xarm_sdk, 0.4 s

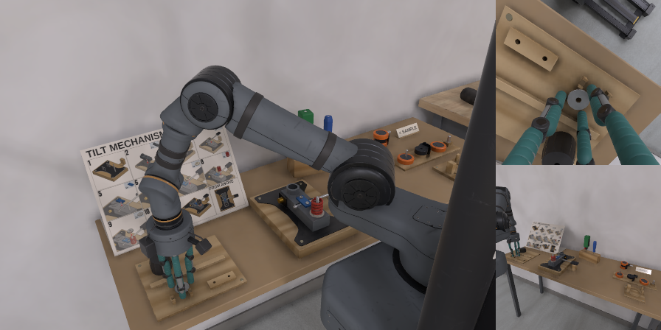R 481 331 22, 0 0 -100, -97 25 0, 40. Base. Camera -222 477 772, 77 -38 -52, -47 -88 -5
arm.set_servo_cartesian([480.9, 331.0, 22.3, -179.8, 0.1, -104.6])
arm.set_gripper_position(264)
base.move(0.0, 0.0, 0.0)

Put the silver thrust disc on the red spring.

arm.set_servo_cartesian([481.0, 331.4, 22.3, -179.8, 0.1, -104.6])
arm.set_gripper_position(174)
